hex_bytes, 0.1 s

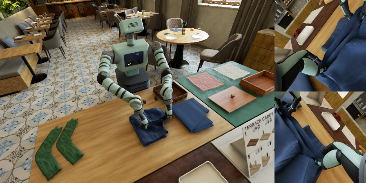R -2 784 598, -8 99 14, 53 16 -83, 0, tips 14 36 103, 18 48 105, 5 48 105. L 173 789 673, -5 99 15, -26 -16 95, 0, tips 19 -38 103, 18 -47 105, 6 -43 104. Base. Camera 853, -4 62 78, 100 6 0

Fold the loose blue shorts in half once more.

7F881582A8218067FEFFF8008008008008008008008008008007E381F7EE7FA800FFF800800800800800800800800800800800800
